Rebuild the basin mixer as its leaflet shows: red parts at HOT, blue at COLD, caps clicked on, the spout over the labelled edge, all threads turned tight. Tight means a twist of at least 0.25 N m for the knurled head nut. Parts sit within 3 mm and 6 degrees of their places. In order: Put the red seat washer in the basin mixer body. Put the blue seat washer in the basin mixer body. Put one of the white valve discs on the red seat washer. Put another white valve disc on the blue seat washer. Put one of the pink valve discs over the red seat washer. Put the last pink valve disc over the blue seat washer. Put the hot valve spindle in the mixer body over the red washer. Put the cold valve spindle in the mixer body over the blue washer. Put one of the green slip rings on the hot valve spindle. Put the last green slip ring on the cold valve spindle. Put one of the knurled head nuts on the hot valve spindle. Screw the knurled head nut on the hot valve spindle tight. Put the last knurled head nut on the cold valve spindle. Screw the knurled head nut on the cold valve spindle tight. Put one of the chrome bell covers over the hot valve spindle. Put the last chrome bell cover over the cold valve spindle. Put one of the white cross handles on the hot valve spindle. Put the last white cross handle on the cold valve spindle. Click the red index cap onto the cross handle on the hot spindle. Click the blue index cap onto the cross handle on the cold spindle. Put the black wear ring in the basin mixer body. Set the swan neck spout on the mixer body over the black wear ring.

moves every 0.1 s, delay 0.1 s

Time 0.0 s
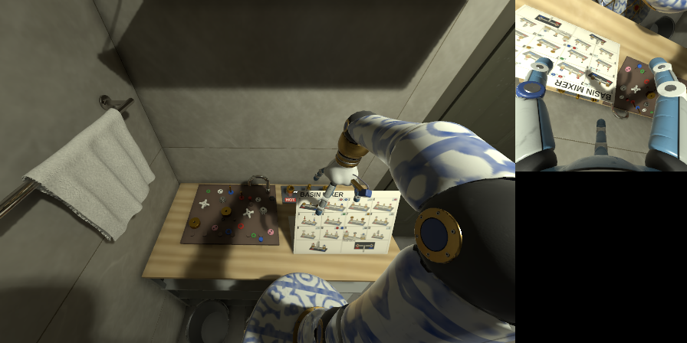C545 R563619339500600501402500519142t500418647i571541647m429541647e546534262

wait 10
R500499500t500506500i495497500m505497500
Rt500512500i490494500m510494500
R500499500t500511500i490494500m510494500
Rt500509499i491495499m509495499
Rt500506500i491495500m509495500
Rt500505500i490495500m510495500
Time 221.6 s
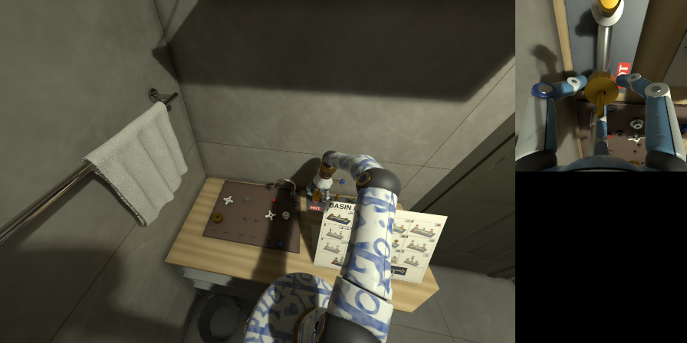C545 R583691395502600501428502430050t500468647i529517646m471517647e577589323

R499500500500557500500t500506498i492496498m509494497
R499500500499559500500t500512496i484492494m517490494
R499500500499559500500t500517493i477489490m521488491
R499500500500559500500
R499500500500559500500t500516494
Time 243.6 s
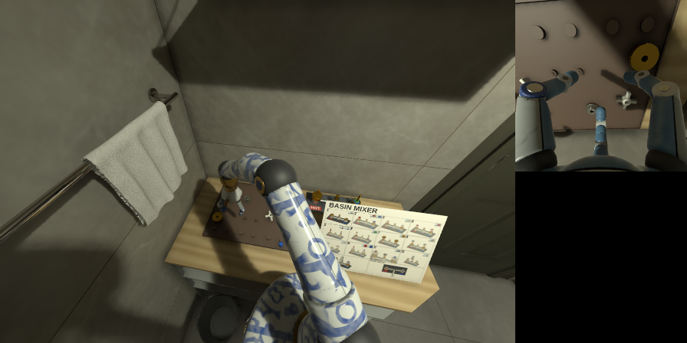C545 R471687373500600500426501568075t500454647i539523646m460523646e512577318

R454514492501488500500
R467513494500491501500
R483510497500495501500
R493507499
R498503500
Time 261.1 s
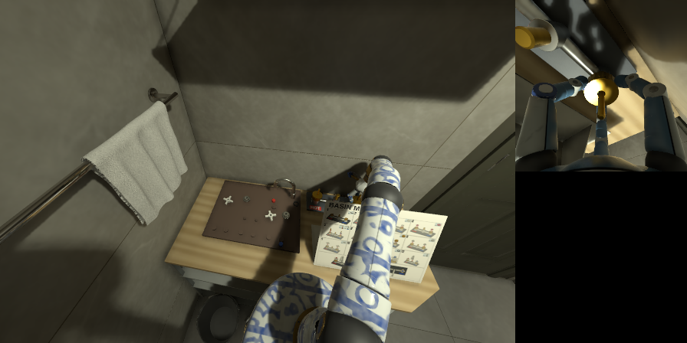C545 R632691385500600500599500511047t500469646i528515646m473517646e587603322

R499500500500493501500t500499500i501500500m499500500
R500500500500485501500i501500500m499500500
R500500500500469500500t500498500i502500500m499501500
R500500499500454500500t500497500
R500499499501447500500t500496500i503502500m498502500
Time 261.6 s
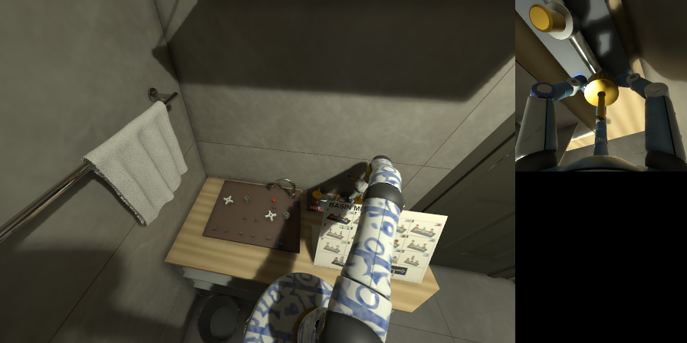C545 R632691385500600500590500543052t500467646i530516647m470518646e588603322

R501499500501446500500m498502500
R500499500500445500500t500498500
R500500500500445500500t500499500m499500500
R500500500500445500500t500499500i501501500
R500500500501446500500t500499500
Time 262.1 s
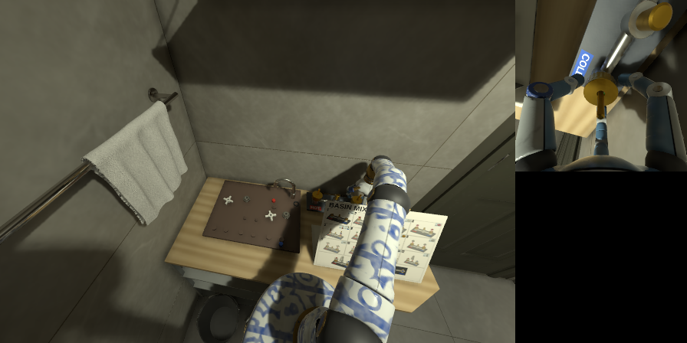C545 R632691385500600500511500599058t500463646i532518647m468519646e590602320

R500500500501446500500
R500499500500446500500
R500500500500445500500
R501500500500445500500
R500499499500446500500
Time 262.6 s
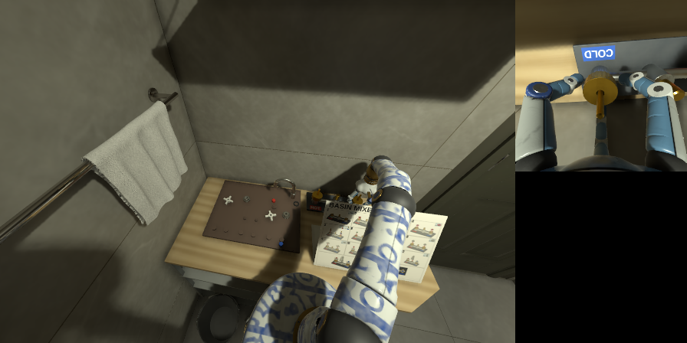C545 R632691385500600500416500554059t500463646i533519647m468519646e593603318

R500499500501446500500
R500500500501446500500
R500500500500445500500
R500500500500445500500
R500500500501449500500
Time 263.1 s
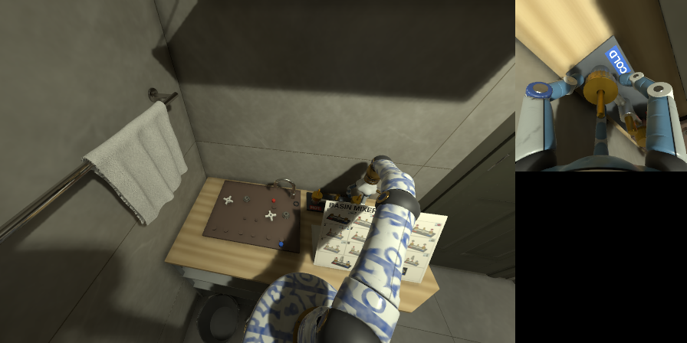C545 R632691385500600500405500468059t500463646i533519647m468519646e595604317

R500500500501468500500
R500499500
hold
R500500500500500500500
R500500500
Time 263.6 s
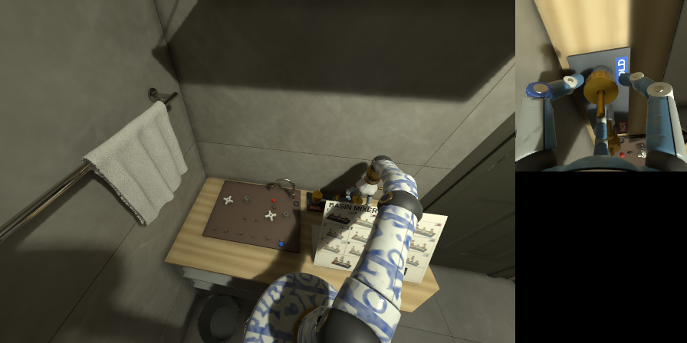C545 R632691385500600500424500435059t500463646i533519647m468519646e596604316

hold
Rt500502500i497499500m502498500
Rt500504500i496497500m504497500
R500500500500502500500t500504500i496497500
R500500500500507500500t500504500i496497500m504498500
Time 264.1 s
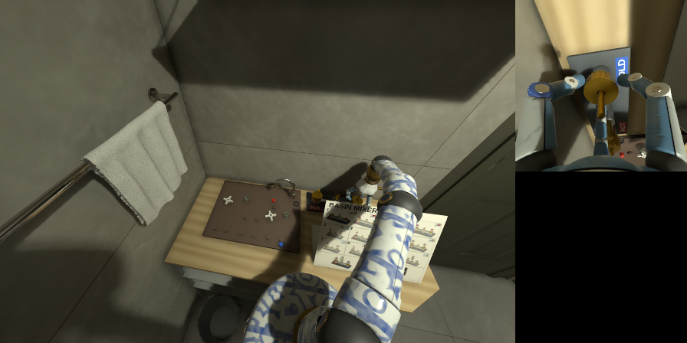C545 R632691385500600500424500435052t500466646i529517647m471517646e596604316

R500500500500515500500t500504500i495498500m504498500
R500499500500531500500t500501500i498500500m501499500
R500500500499545500500t500506498i490496497m508494497e498500501
R499500500499553500500t500512496i483491493m516489493
R500500500500555500500t500516494i478489490m521487490
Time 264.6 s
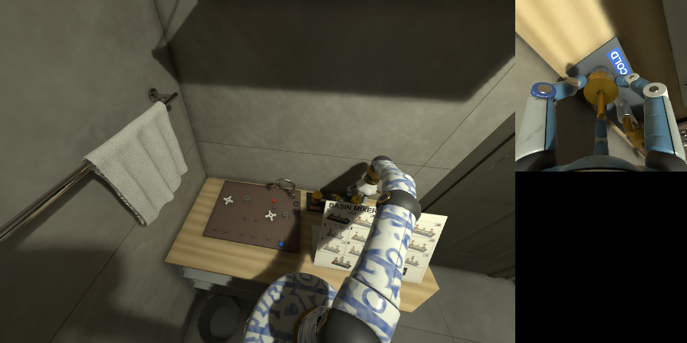C545 R632691385500600500402500482048t500468646i528515647m472516646e596604316

R500500500500555500500m520488491
R500499500499554500500
R500499500499554500500m519487492
R499499500500555500500
R499499500500555500500
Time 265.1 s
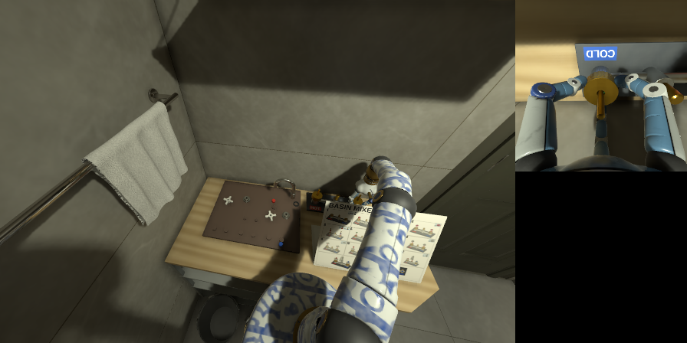C545 R632691385500600500440500580047t500468646i527515646m473516646e593603318

R500500500499554500500
R500500500499554500500
R500499500500555500500
R499500499500555500500
R499500499500554500500
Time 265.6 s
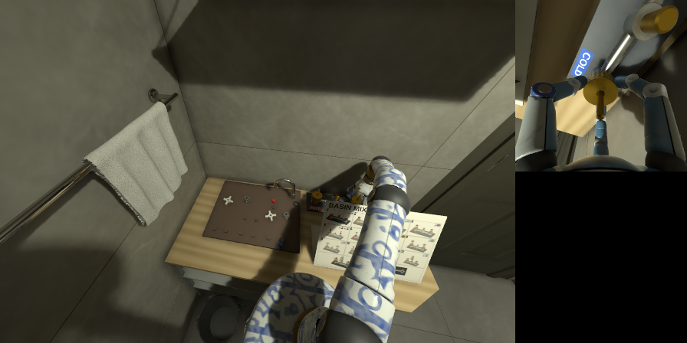C545 R632691385501600500526500596047t500468646i526515646m473516646e590603320

R499500500499554501500
R499500500499555501500
R499500499500555500500
R499500499500551500500i481489492m520487491
R499500499500532500500
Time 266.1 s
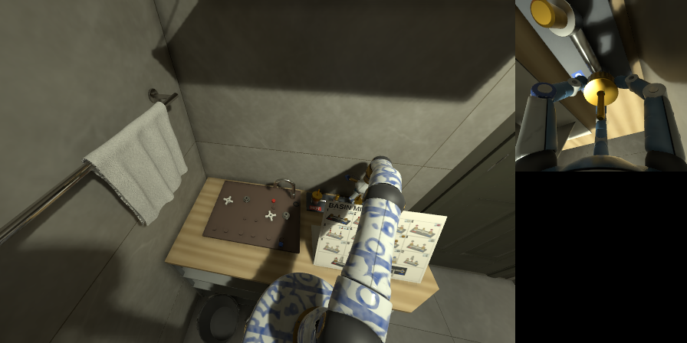C545 R632691385500600500598500522047t500469646i527516646m473516646e587603322

R499500500500512500500
hold
hold
Rt500511496i485491494m515489494
R499500500500497501500t500504499i495497499m505496499
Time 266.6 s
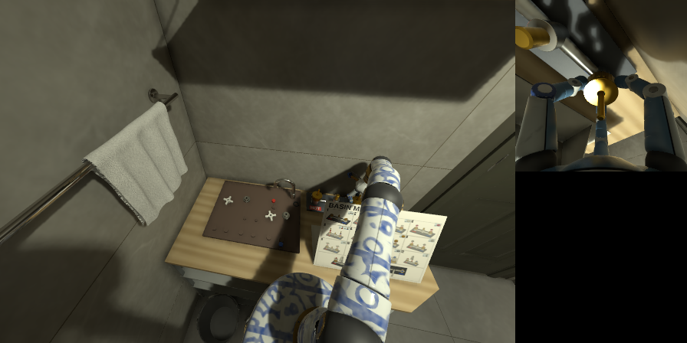C545 R632691385501600500599499511047t500469646i527515646m473516646e587603322

R499500500500492501500t500499500i501500500m499500500
R499500499500485500500t500499500i501500500m499501500
R499500499500469500500t500498500i502500500m499501500
R500500500500454500500t500498500i502500500m499501500
R501500500500447500500t500497500i503501500m498502500
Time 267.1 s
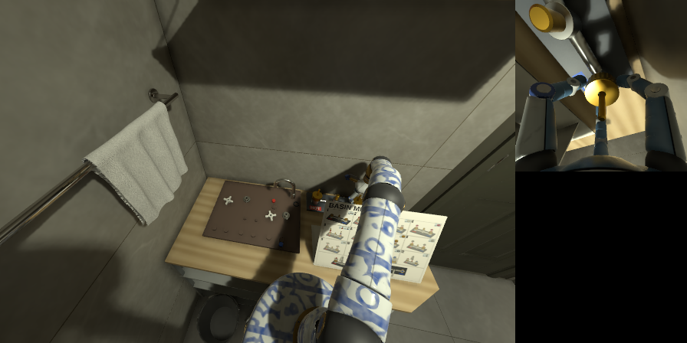C545 R632692385500600500585500552053t500466646i529517647m469518647e588603321

R500499500501445500500
R500499500501445501500t500498500i502501500
R501499500500445500500t500498500m499500500
R500500500500446500500i501501500
R500500500500446500500m499500500
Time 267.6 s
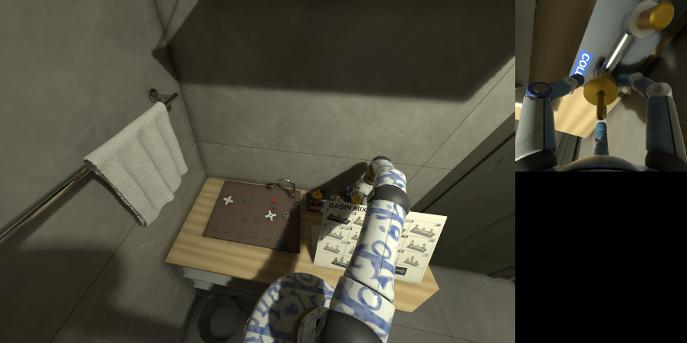C545 R632691385500600500511500599058t500463646i532518647m468519647e590603320

R500500499500445500500
R500499500501445500500t500499501
R500499500501446500500
R501500500500446500500
R500500500500445500500
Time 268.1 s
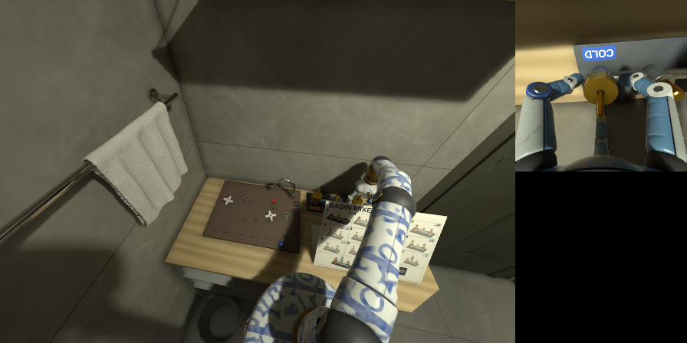C545 R632691385500600500422500563060t500462647i532519647m467519647e593603318

R499500500501445500500
R500499499501446500500
R500500500500446500500
R500500500500445500500
R500500500501449500500
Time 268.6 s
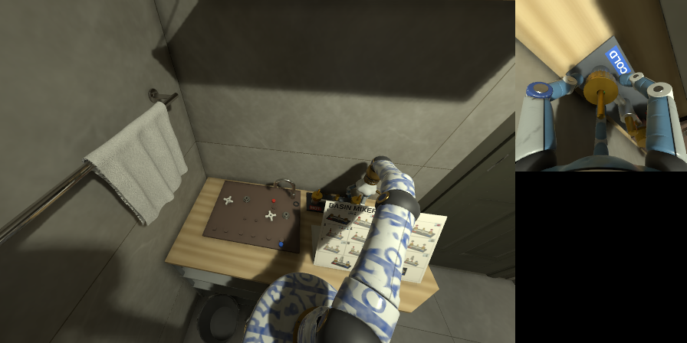C545 R632692385500600500405500467060t500462647i532519647m467519647e595604317

R500499500501468500500
R500500500500488500500
hold
hold
R500499500500501500500t500504500i498498500m502499500
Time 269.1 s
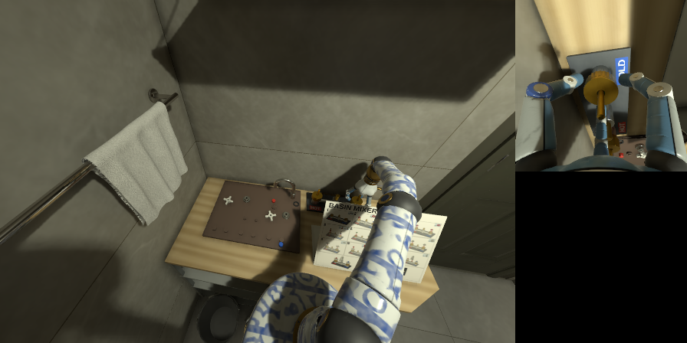C545 R632692385500600500425500434060t500462647i532519647m467519647e596605316

R500499500500502500500t500506500i496497500m504497500
R500500500500507500500t500506500i496497500
R500500500500515500500t500506500i495497500m504497500
R500500500500531500500t500501500i495498500m504498500e500500500
R499500500500546500500t500502499i499500500m501500500
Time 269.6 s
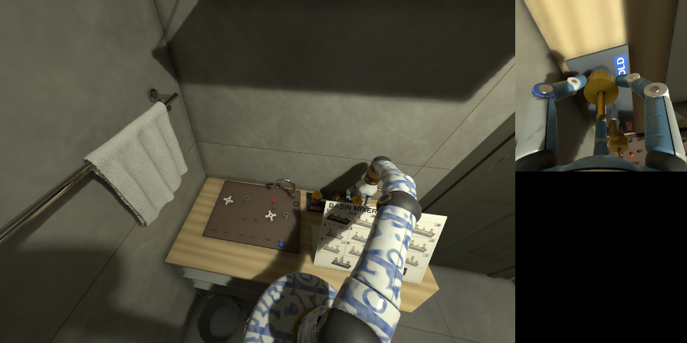C545 R632691385500600500411500455050t500467647i529516647m471517647e596605316

R499500500499553500500t500509497i491496497m508495497
R499500500499554500500t500515495i483491493m516490494
R500500500499555500500t500519493i478488490m520487491
R500499500500555500500
R499499500500555500500i479489491
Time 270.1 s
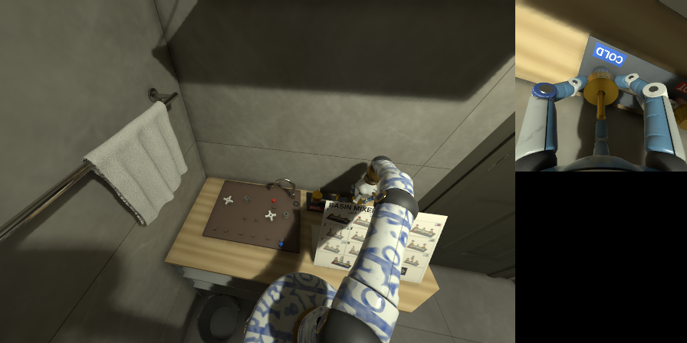C545 R632691385500600500409500541047t500469646i527515646m473516646e594604317

R499499500500554500500i479490491m519487492
R499499500499554500500
R499499500499555500500
R500500500500555500500
R500499500500554500500
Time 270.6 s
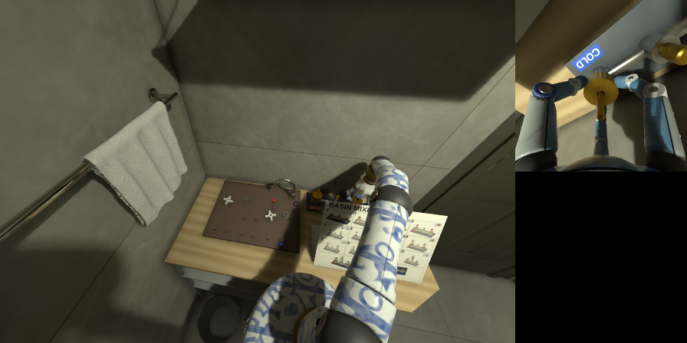C545 R632691385501600500496500600047t500469646i527515646m473516646e591602319

R500499500499554500500
R499500500499555500500
R499500500500555500500i480489491m519486491
R499500500500555500500
R500500500500555500500
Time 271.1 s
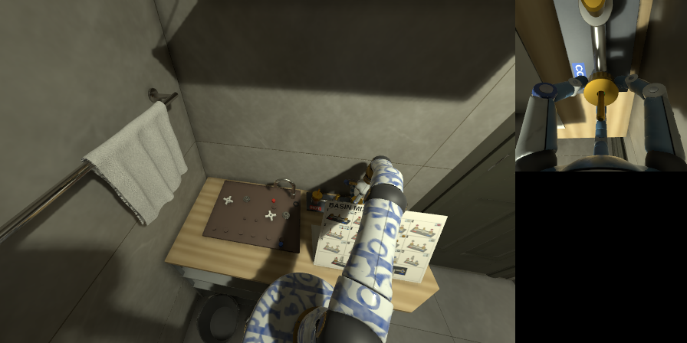C545 R632691385501600500576500565047t500469646i526516646m472516646e589603321

R499500500500551500500
R499500499500532501500
R499500499500512501500
hold
hold
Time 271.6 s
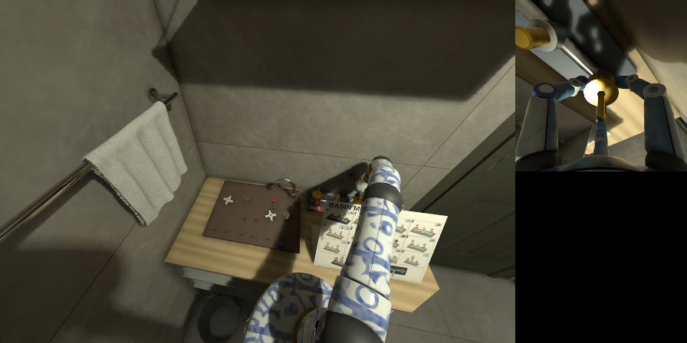C545 R632691385500600500599500510047t500469646i526516646m472516646e587603322

R500500500500500500500
hold
hold
hold
R499499499500499500500t500514495i484489493m517488493
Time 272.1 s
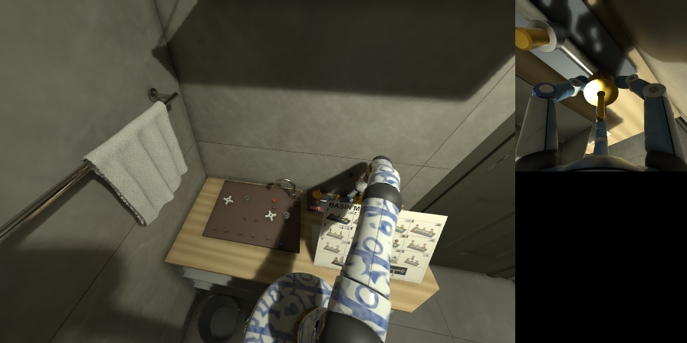C545 R632691385500600500599500510047t500469646i526516646m472516646e587603322

R499499499500497500500t500506499i493495498m507495498
R499500499500493501500t500499500i500499500m499500500
R500500499500485501500t500499500i501500500m499500500
R500500500500469500500t500498500i501500500m499500500
R500500500500454500500t500498500i501500500m499501500
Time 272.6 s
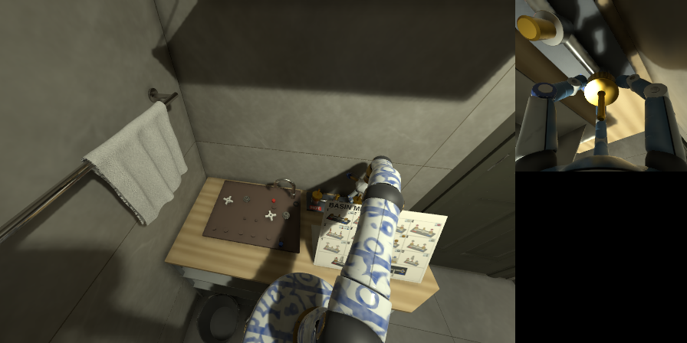C545 R632691385500600500594500535051t500467647i528518647m470517646e588603322

R500499499501447500500t500496500i504501500m497503500
R500499499501445500500t500496500i504502500m496503500
R500499500500445500500m498501500
R500500500500445500500
R500500500500445500500t500499500
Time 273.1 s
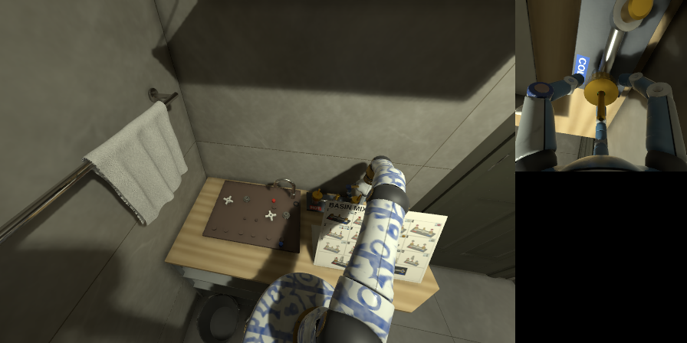C545 R632691385500600500521500598060t500463647i532519647m467519647e590603320

R500499500501446500500
R501500500501446500500
R501500500500446500500
R500500500500445500500
R500500500500445500500
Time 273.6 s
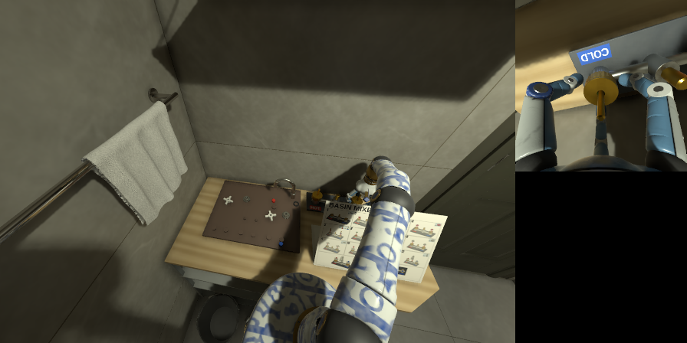C545 R632691385500600500429500570060t500462647i532519647m467519647e593603318

R500499500501446500500
R500499500501446500500
R500500499500445500500
R499500500500445500500
R500500500501446500500
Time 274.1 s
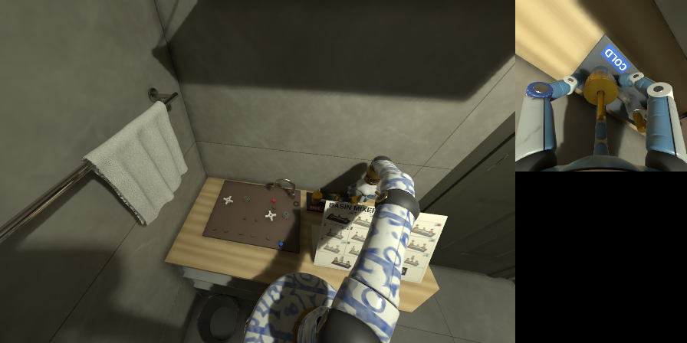C545 R632691385500600500403500477060t500462647i533519647m467519647e595604317

R501499500501450500500
R500500500500468500500
R500500500500488500500
hold
R500499500
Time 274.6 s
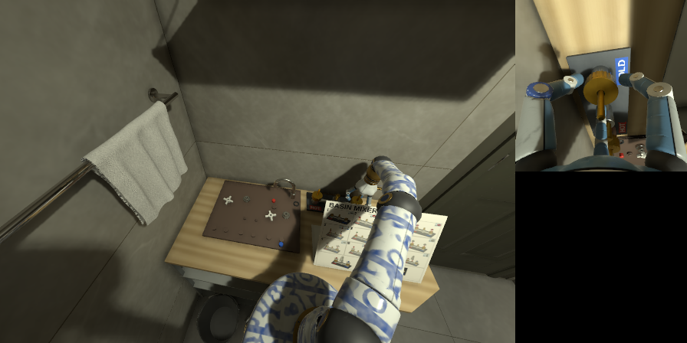C545 R632691385500600500425500434060t500462647i533519647m467519647e596605316

hold
hold
R500500500
hold
hold
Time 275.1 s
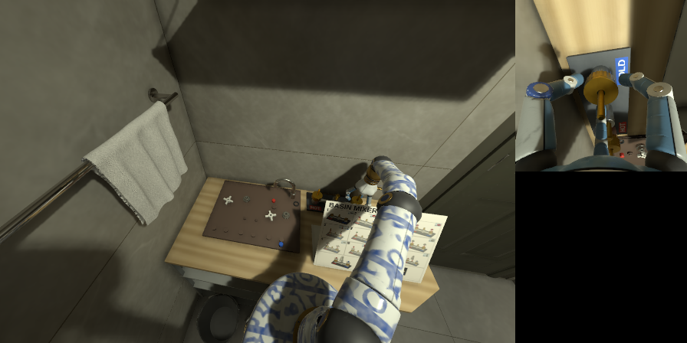C545 R632691385500600500425500434060t500462647i533519647m467519647e596605316

hold
Rt500506500i496497500m504497500
R500500500500501500500
R500500500500506500500t500506500i496497500m504498500
R499500500500515500500t500501500i495497500m504498500
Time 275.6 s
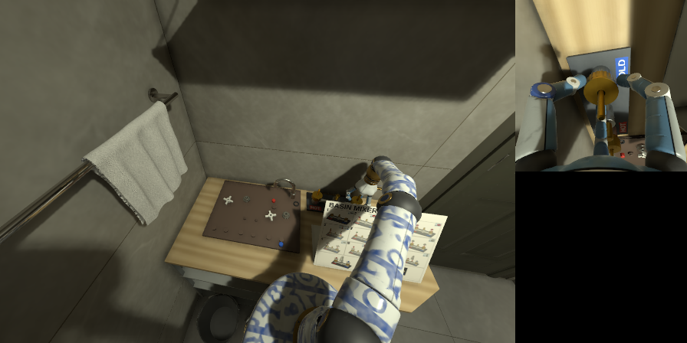C545 R632691385500600500424500435052t500467647i529517647m470517647e596605316

R499500500500531500500i499500500m504498500
R499500500500546500500m504497500
R500500500499553500500t500508498i491496497m506496498
R500500499499554500500t500515495i483491493m513491494
R500500499499554500500t500520493i477487490m519488491
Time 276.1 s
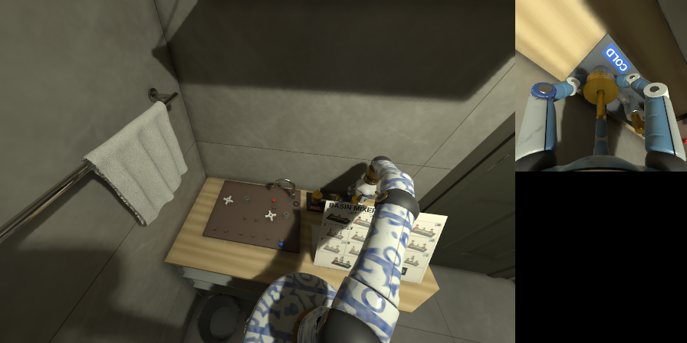C545 R632691385500600500401500511048t500468647i527516646m473516646e594603317

R499500500499555500500i479487491m519487491
R499500500500555500500
R499499500500555500500
R500499500499555500500i481487491
R500500499499554500500
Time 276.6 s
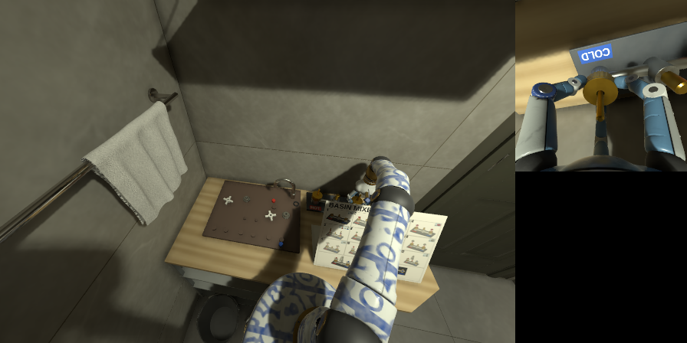C545 R632692385501600500457500590047t500468647i526516646m473516646e591603319

R499500499500554500500
R499500499500555500500
R499500500499555501500
R499500500499554501500
R499500499500554500500
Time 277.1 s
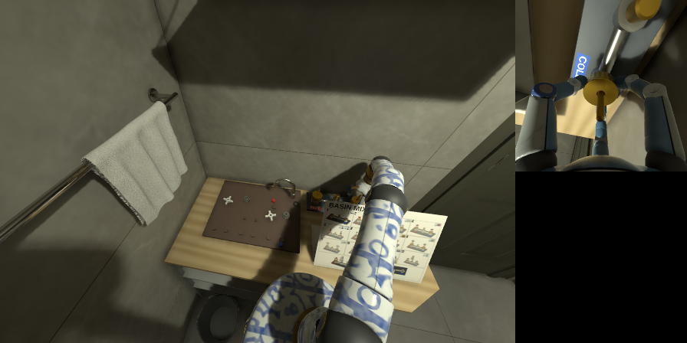C545 R632692385500600500553500585047t500468647i526516646m473516646e589604321

R498500499500554500500
R498500500499554500500
R498500500499551500500
R498500500500533500500
hold
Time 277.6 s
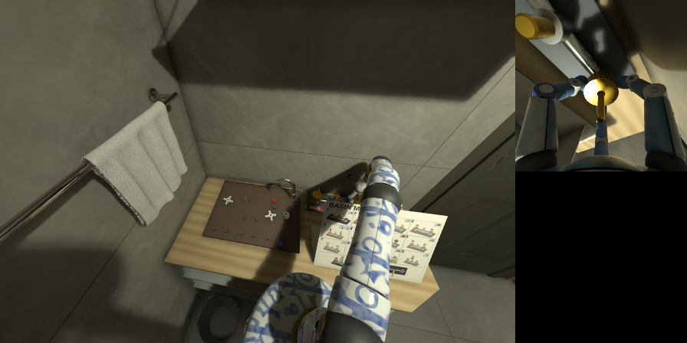C545 R632692385501600500599500513047t500469647i527516646m473517646e586603322

Rt500517494i481485491m519486491
hold
R500500500500500500500
hold
hold
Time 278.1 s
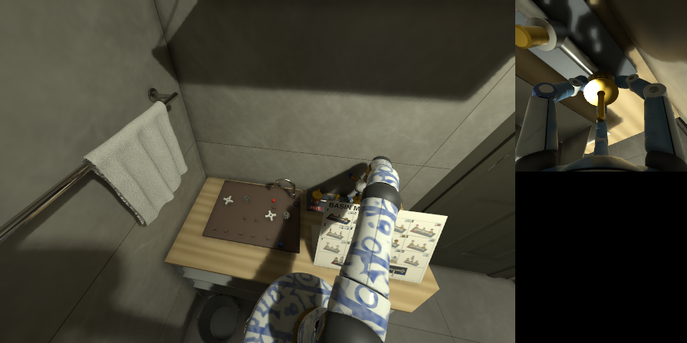C545 R632692385501600500599499511047t500469647i527516646m473517646e586603322

hold
R500500500500500500500
hold
hold
hold
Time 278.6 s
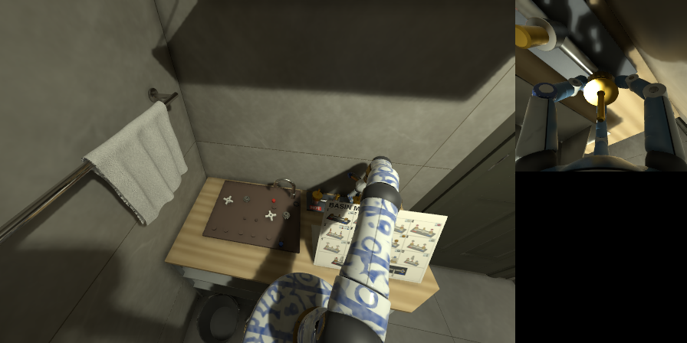C545 R632692385501600500599499511047t500469647i527516646m473517646e587603322

Rt500516494i482486492m518486492
R499500500500499500500t500508498i491493497m509493497
R498500500500498501500t500500501i500500501m500500501
R498500500500493501500t500499500i501500500m499501500
R499500500500485501500t500498500i501500500m499501500
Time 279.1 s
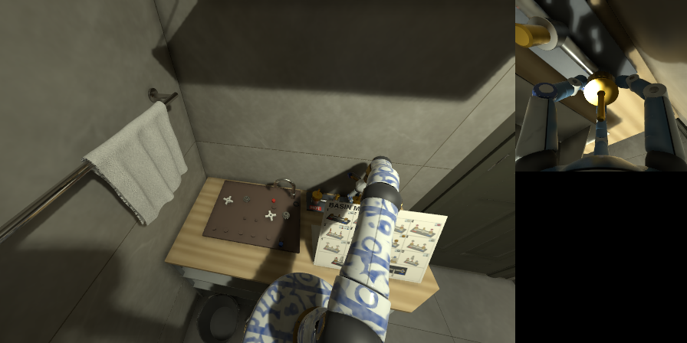C545 R632691385500600500599500514049t500468647i528517647m472517647e587603322

R500500500500469500500t500498499i502500499m499501499
R500500500500454500500t500497499i503501499m498501499
R500500500501447500500t500496500i504502500m496502500
R500500500501446500500i503501500m496502500
R500499500500446500500m498500500
